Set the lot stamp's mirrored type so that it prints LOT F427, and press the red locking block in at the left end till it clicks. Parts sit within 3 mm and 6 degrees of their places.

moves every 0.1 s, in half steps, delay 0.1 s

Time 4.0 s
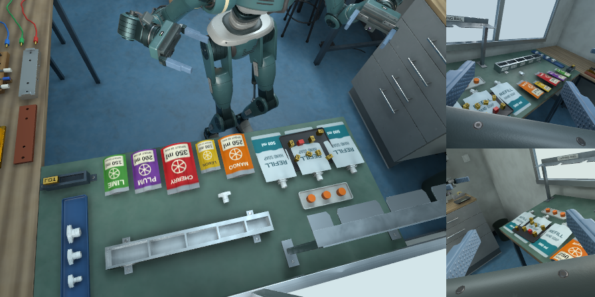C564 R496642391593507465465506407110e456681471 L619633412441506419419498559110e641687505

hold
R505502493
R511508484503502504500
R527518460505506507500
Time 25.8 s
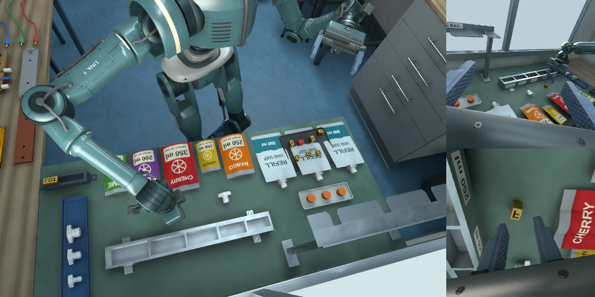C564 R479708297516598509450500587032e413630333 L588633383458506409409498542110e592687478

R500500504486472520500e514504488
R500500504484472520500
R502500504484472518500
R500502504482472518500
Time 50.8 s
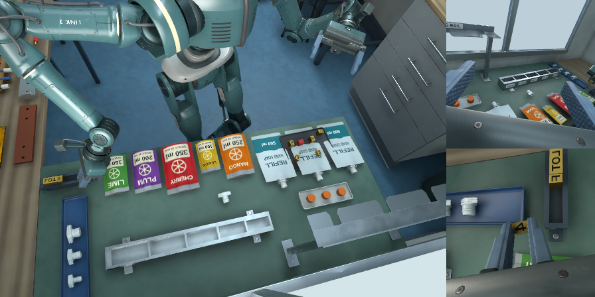C564 R404700316449580467460513591019e394599366 L588633383458506409409498542110e592687478

R436514528496524500500
R464518518498514500500
R484518508
R496514502
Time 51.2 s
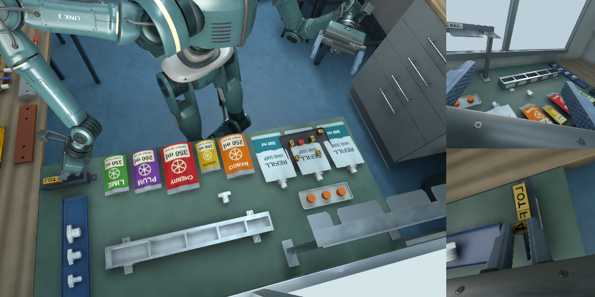C564 R390702322445579474477516596019e394597369 L588633383458506409409498542110e592687478

R500508500500500500500
hold
R500500500
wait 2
R500504500
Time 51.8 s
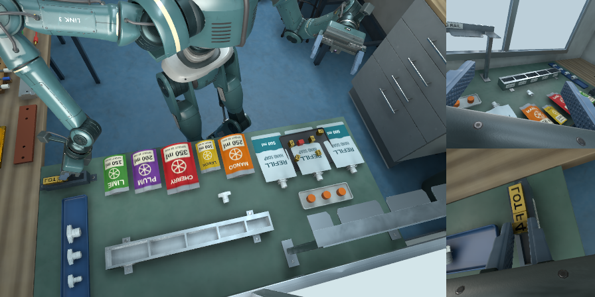C564 R389704323444579474478516596019e394599368 L588633383458506409409498542110e592687478

R498508500500502500500
R496510500
R496508500
R498506500
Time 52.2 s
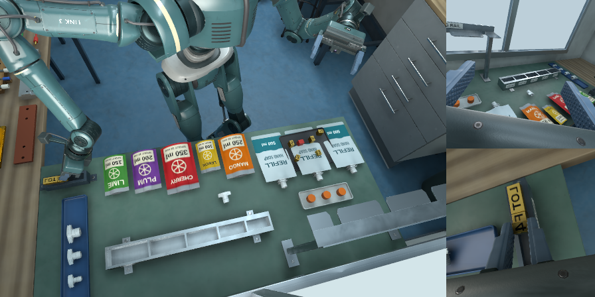C564 R388706323444579475479516596019e394599367 L588633383458506409409498542110e592687478

R500504502
R500504502504500500500
R500504500508500502500
R500506498512500502500
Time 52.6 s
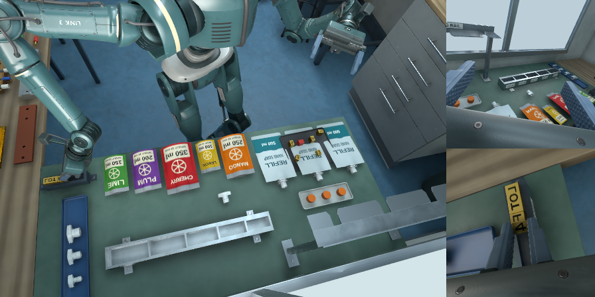C564 R388707323444579476479514597019e394600367 L588633383458506409409498542110e592687478

R500508496518500504500
R498508496518500504500
R498508496516500504500
R498508498510498502500
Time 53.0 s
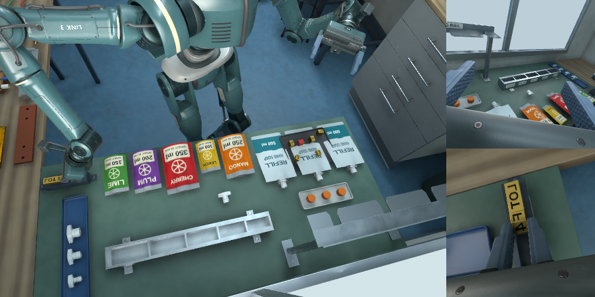C564 R388708322442580485478502598019e395602362 L588633383458506409409498542110e592687478

R498508498506500502500
hold
R498506500500500500500
hold
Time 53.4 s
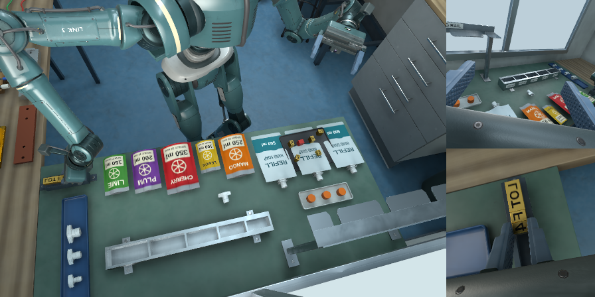C564 R388709322441580489478498598019e395603360 L588633383458506409409498542110e592687478

hold
R496506500500500500513
hold
hold
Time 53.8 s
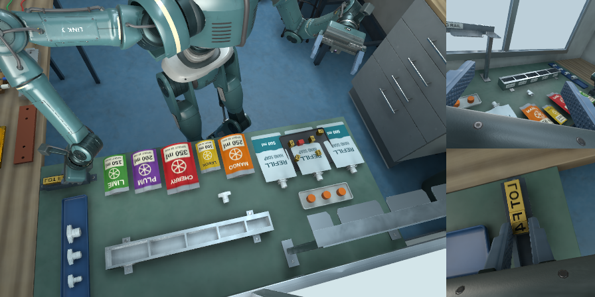C564 R388709322441580489478498598026e395603360 L588633383458506409409498542110e592687478

hold
R502498500
R502496500
R502490498
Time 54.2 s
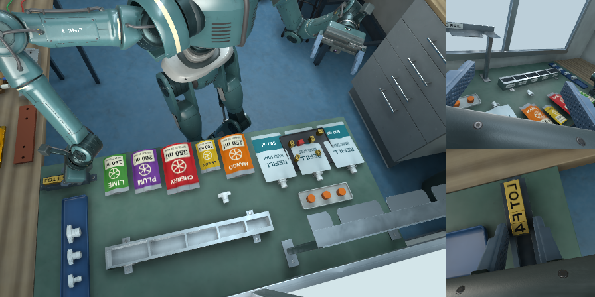C564 R388710322441580488478498598032e395603360 L588633383458506409409498542110e592687478

R508476498500498500500
R518464494500496500500
R538464482500488500500
R560472466500480500500
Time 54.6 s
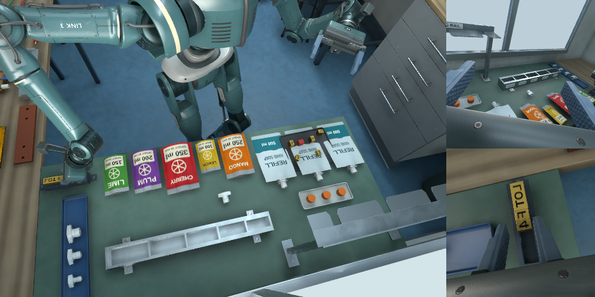C564 R390704321441580487476498597032e395601362 L588633383458506409409498542110e592687478

R582482453500472500500
R598490447500468500500
R604494447500464500500
R606494447498462500500
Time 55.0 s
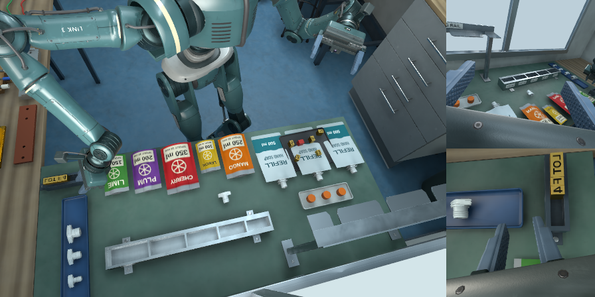C564 R408701311446580475456498590032e396604358 L588633383458506409409498542110e592687478

R610494451498462500500
R612494455500462502500
R614494459500460502500
R612494463498460500500
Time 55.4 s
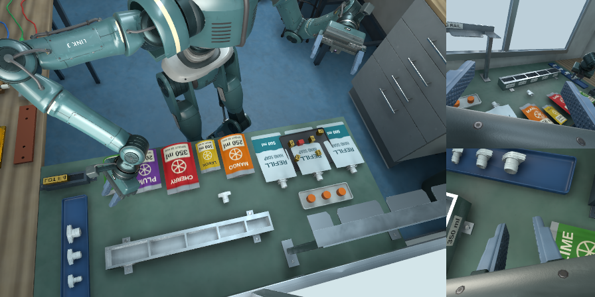C564 R432700300454580461433498574032e400612348 L588633383458506409409498542110e592687478

R610494469498460500500
R610496473500460500500
R610496479500460500500
R610496483500460500500
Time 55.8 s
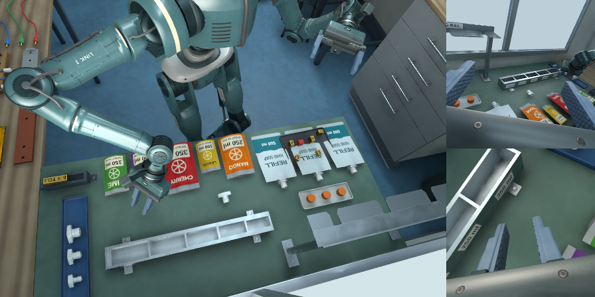C564 R455699294468580449414498551032e406622339 L588633383458506409409498542110e592687478

R608498489498460500500
R606498493498460498500
R606498501500460500500e544530468
R604498505500460500500e546528470
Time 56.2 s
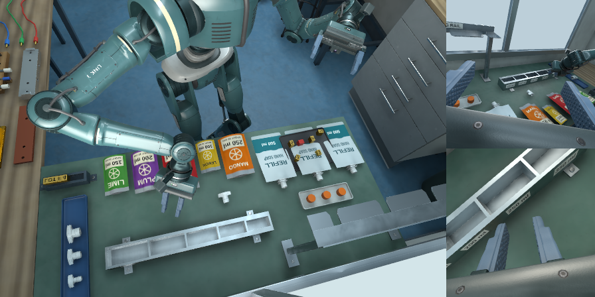C564 R478699291484579441403498524032e415632332 L588633383458506409409498542110e592687478

R604500509498460500500e546528472
R602502515500460498500e546526476
R602500519500460498500
R600500525500460500500
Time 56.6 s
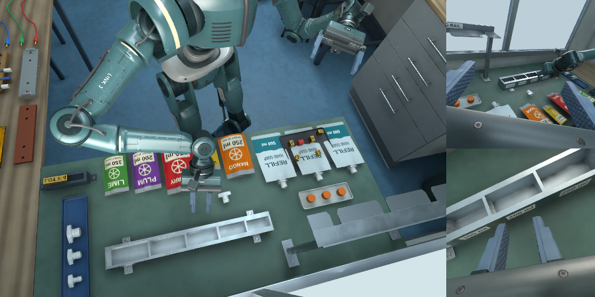C564 R500699294502579439400499495032e425637326 L588633383458506409409498542110e592687478

R600502531500458500500
R598502533498460500500
R596504539498460500500
R596504545500460498500
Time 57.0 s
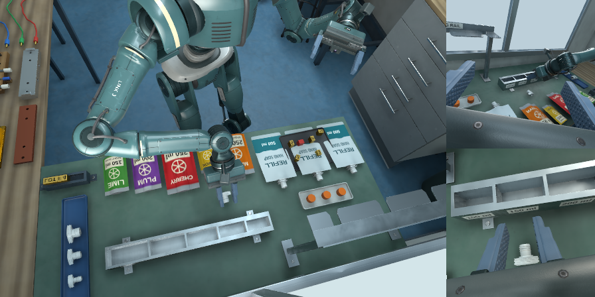C564 R521699300519579442406498466032e435643322 L588633383458506409409498542110e592687478

R596502549500460498500e554514486
R594502553500460500500e558510486
R592504561500460500500
R590506567500460500500
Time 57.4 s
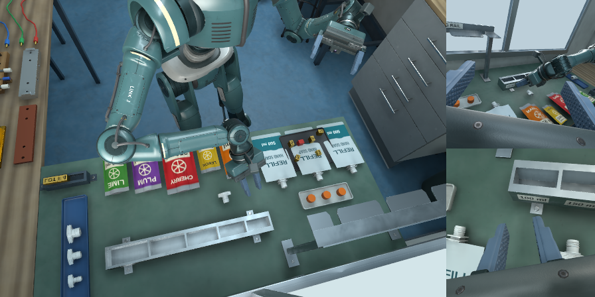C564 R540700311536579450420499440032e448647319 L588633383458506409409498542110e592687478

R588506569500460498500
R589506575500460498500
R587508579500460500500e570512503
R585510583500460500500e574508505
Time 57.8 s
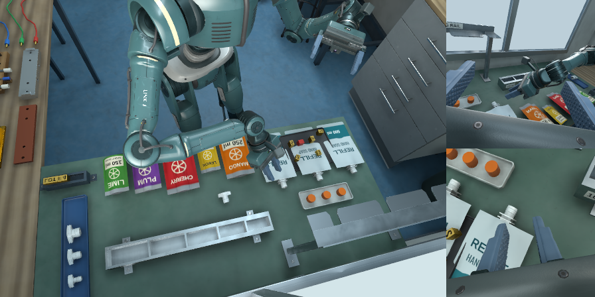C564 R559701326549579463440499420032e461651319 L588633383458506409409498542110e592687478

R583516583500462498500e572512511
R579526581500464498500e570518517
R566528564500472500500
R548528544500480500500
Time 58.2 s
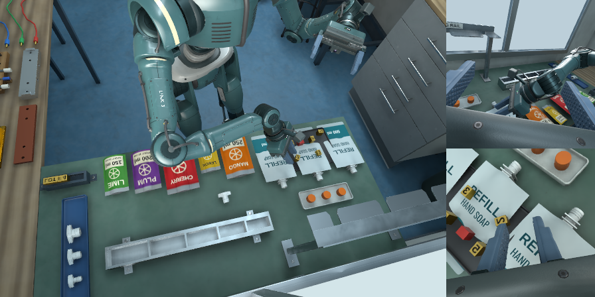C564 R576706342558578477464499407032e477654321 L588633383458506409409498542110e592687478

R526520522
R512512508502496498500
hold
R500502500500500500500
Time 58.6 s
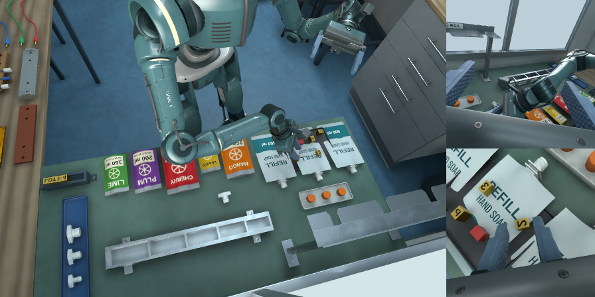C564 R581709347559578481470500405032e483656324 L588633383458506409409498542110e592687478

R498500500
hold
R500500500
R502504498
R506508498
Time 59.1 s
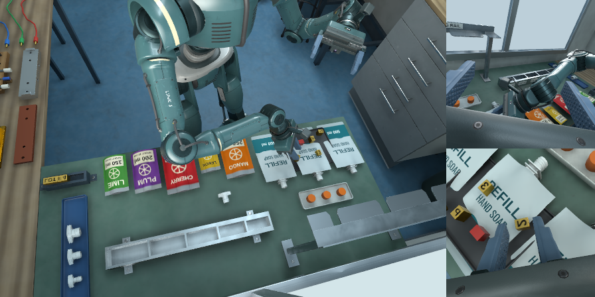C564 R581709347559578481470499405032e483656324 L588633383458506409409498542110e592687478

R510516496500502500500
R514520494
R516522494
R514518494
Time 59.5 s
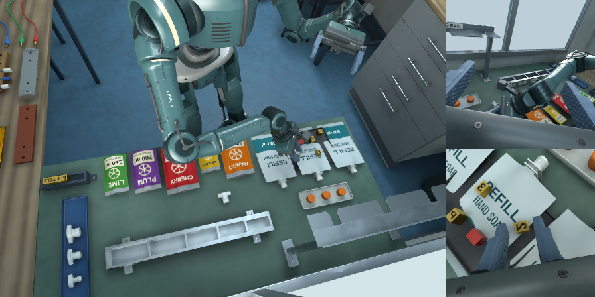C564 R583712346559578480469499405032e484658325 L588633383458506409409498542110e592687478

R510512498
R506506500
hold
hold
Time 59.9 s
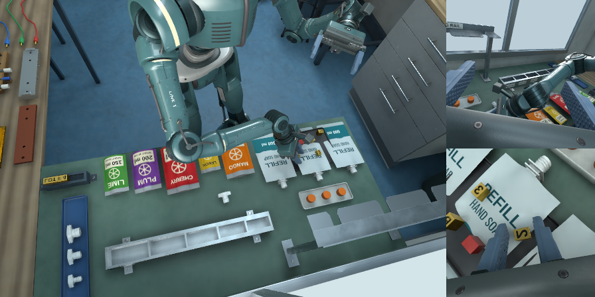C564 R585715345559578480469499405032e486659326 L588633383458506409409498542110e592687478

R500500500500500500468
hold
hold
hold
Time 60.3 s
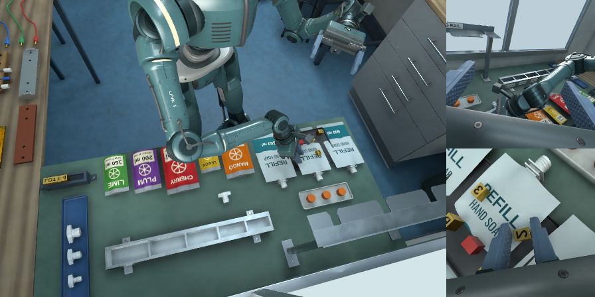C564 R585715345559578480469499405021e486659326 L588633383458506409409498542110e592687478

hold
hold
R500492500
R498480500
R494458496
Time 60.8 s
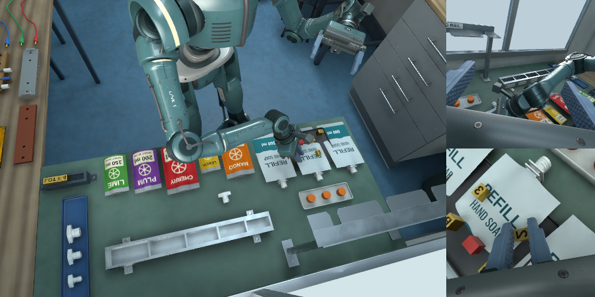C564 R585714345559578480469499405019e486659326 L588633383458506409409498542110e592687478

R488442492e490468480
R468440480500498500500e468460472
R444450468500494500500
R420466455500492500500
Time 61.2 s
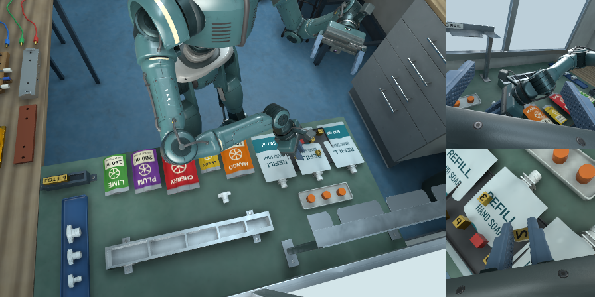C564 R581703342559578481470499405019e483653322 L588633383458506409409498542110e592687478

R408482451500492500500
R400490449500492500500e382462483
R396494451500490500500
R396494453500490500500
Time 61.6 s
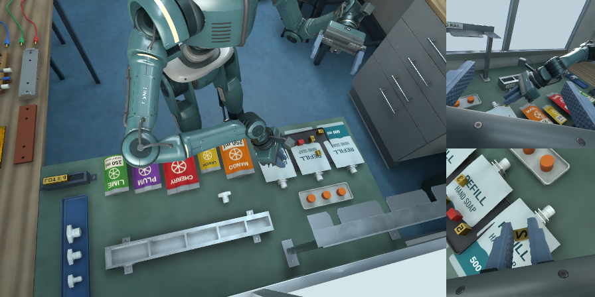C564 R561699332560578485476500403019e461646317 L588633383458506409409498542110e592687478

R394494457500490500500
R394494459500490500500
R392496463500490502500
R390496465498492502500
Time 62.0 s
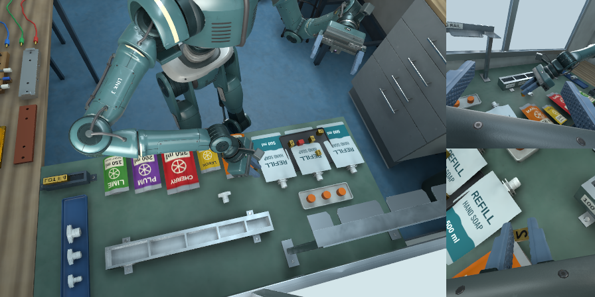C564 R539698324562578489483500402019e436638320 L588633383458506409409498542110e592687478

R390496467498492500500
R390498471498490500500
R388498473498490500500
R388498477498490502500
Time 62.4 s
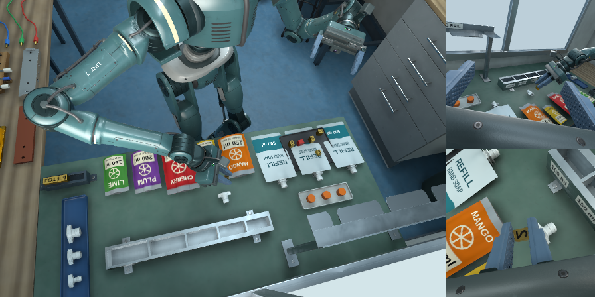C564 R516696317563578492488499401019e415628331 L588633383458506409409498542110e592687478

R386500479498490502500
R386500483498488500500e441468572
R386502487498488500500
R388500491498490500500
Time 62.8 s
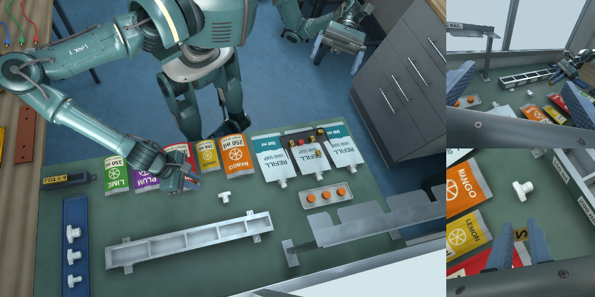C564 R492696313563578495494498400019e401619346 L588633383458506409409498542110e592687478

R386502495498490500500
R386502497496490500500
R384504499496488500500
R386504503496488500500e478504562
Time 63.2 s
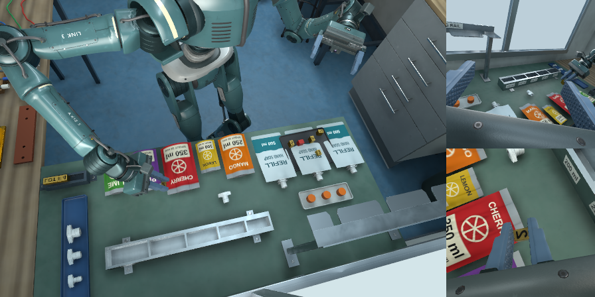C564 R468697312563578497501495400019e393616361 L588633383458506409409498542110e592687478

R386504505496490500500e482510558
R386506509494490502500e486510554
R386508511494490502500
R388506513494490500500
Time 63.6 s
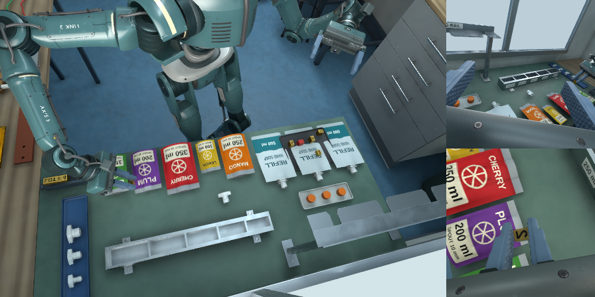C564 R444698314563578499508492401019e389617374 L588633383458506409409498542110e592687478

R386506515494490500500
R386508519494492500500
R388510521494492500500
R390510523494490500500
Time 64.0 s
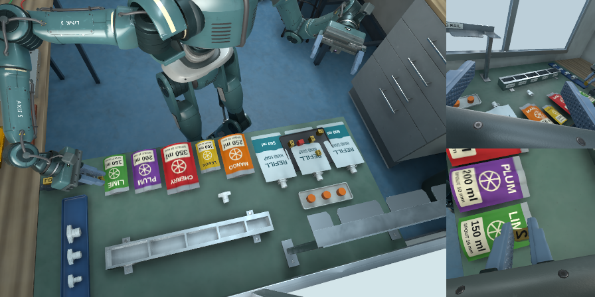C564 R420699317563578500514488402019e387619381 L588633383458506409409498542110e593687478

R394510525494490500500e498522510
R410510521494492500500 Le496498502
R430512517496496500500
R460514510498498500500
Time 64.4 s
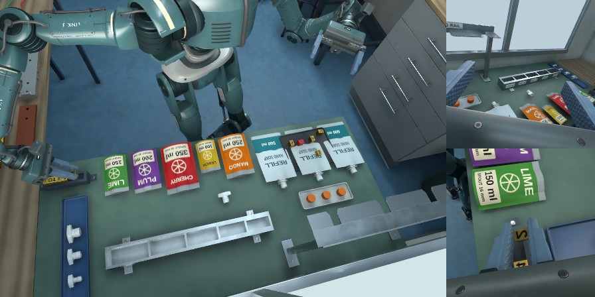C564 R399701322564577500520484403019e387623384 L588633383458506409409498542110e593687478

R482518504
R496512500
R498508500
hold
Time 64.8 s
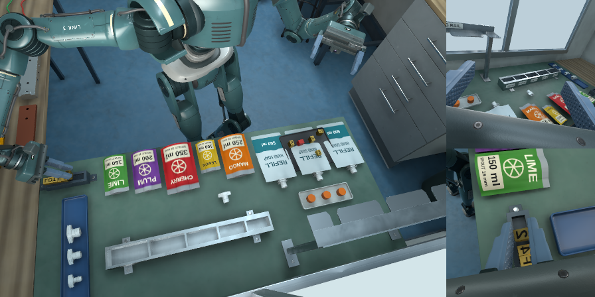C564 R395704323564577501521484404019e387625382 L588633383458506409409498542110e592687478

hold
hold
R498506502500498500500
R496512502
R494512500
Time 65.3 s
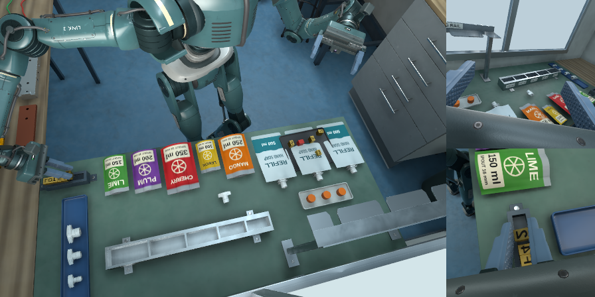C564 R395705324564577501522484404019e387625382 L588633383458506409409498542110e592687478

R496508500
R498506500
R500504502
R500504502502500502500
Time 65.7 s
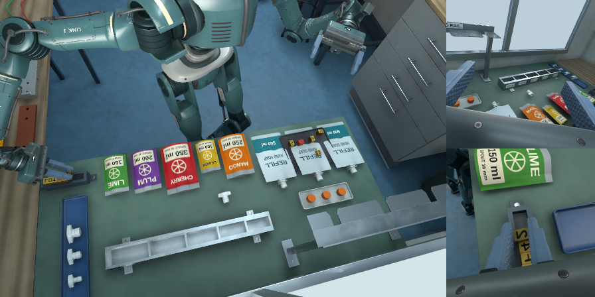C564 R394707324564577501522484404019e387626381 L588633383458506409409498542110e592687478

R500504500506500502500
R498508498512500504500
R498510496518500504500
R498510496520500504500
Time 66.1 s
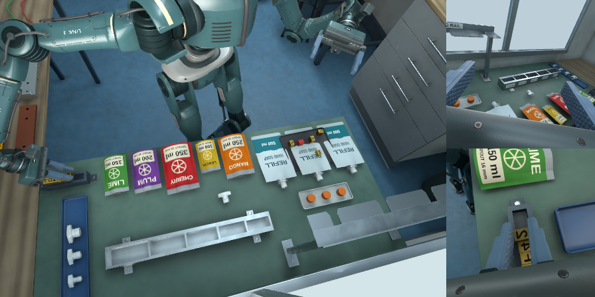C564 R394708324562578506522490403019e388626379 L588633383458506409409498542110e592687478

R498508498518500504500
R498508498
R498508498504500502500
hold
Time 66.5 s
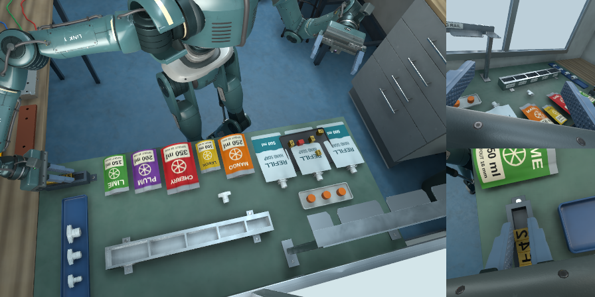C564 R394710323561578514522500402019e389626372 L588633383458506409409498542110e592687478

hold
hold
R498502500500500500513
hold
hold
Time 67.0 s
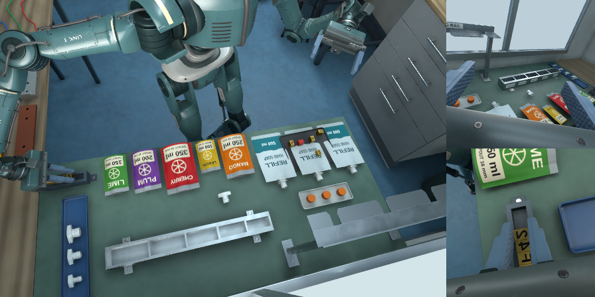C564 R394710323560578515522501402023e389627371 L588633383458506409409498542110e592687478

hold
hold
R498496500
R500486498
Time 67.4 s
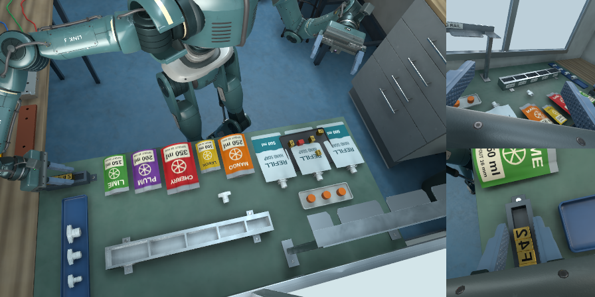C564 R394710323560578514522501402032e389627371 L588633383458506409409498542110e592687478

R502470496
R518464486500502500500e496488512
R540468474500506500500
R564478462500510500500
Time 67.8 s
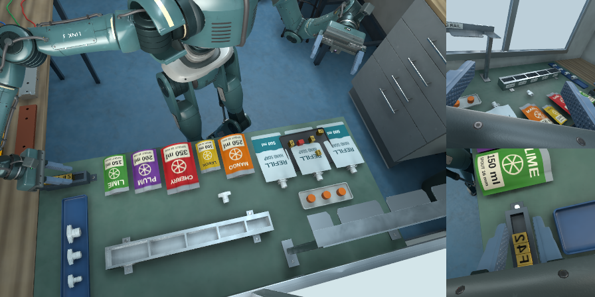C564 R396704321561578514521501402032e389624372 L588633383458506409409498542110e592687478

R582486453500512500500
R596492447500514500500
R602494449500516498500
R602494453500518498500
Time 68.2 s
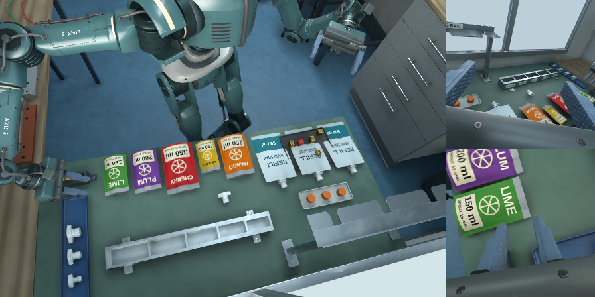C564 R414702311561579508512501401032e389622371 L588633383458506409409498542110e592687478

R604492453498518500500
R604494457498520500500e506500478
R606494461500520500500e508502476
R606494463500522498500
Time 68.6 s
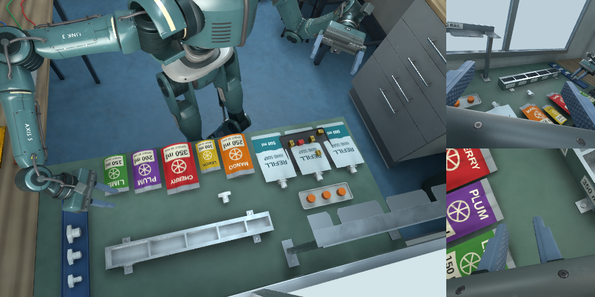C564 R436701301562578499498500400032e390621366 L588633383458506409409498542110e592687478

R608496467500524498500
R608496473500526500500
R610496477500526500500
R608496481500526500500
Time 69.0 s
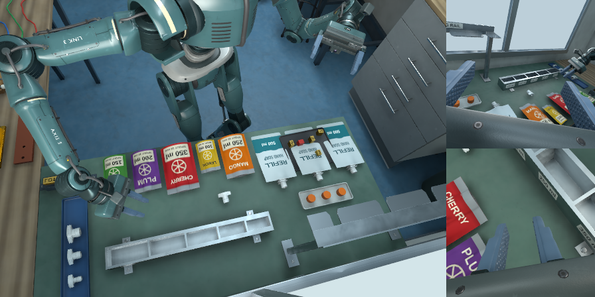C564 R458700294561578488481500402032e393620359 L588633383458506409409498542110e592687478

R610498485500528500500
R604498491500530500500
R592498497500528498500
R584498501500526498500
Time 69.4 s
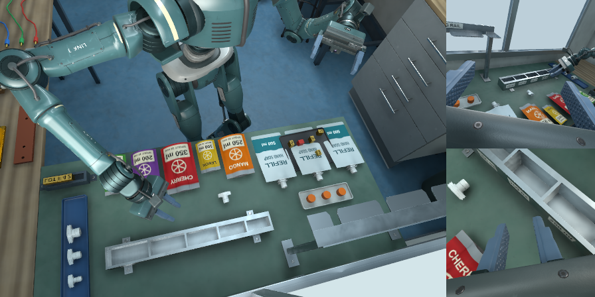C564 R481699291557578476462499407032e399619348 L588633383458506409409498542110e592687478

R580500503500524500500
R580500505500526500500
R582500507500528500500
R590500513500532498500
